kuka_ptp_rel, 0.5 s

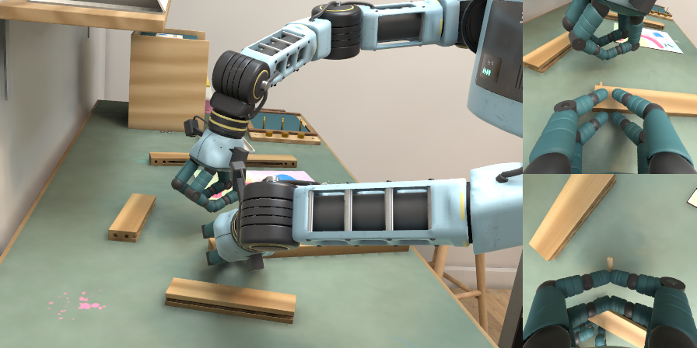R joints 82 3 -98 57 -102 72 21, 582 3 36, 19 0 -98, -79 -59 -16, 0, tips 19 -6 109, 19 6 109, -19 5 108, -19 -5 108. L joints 54 42 -71 71 -53 56 -166, 543 105 30, 7 -84 -54, -98 -17 14, 4, tips 19 10 131, 19 -10 131, -19 -10 131, -19 10 131. Torso joints 672. Base. Camera 645 887 396, -16 -94 -31, -99 13 10

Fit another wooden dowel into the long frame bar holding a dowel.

R: PTP_REL {A1 1.94, A2 -0.25, A3 -3.92, A4 2.52, A5 0.78, A6 1.22, A7 -52.94}
L: PTP_REL {A1 -0.06, A2 -0.33, A3 0.03, A4 -0.50, A5 -0.01, A6 0.08, A7 -0.22}
L: SET_middle({middle_x 0.0, middle_y 0.3, middle_z 1.0})
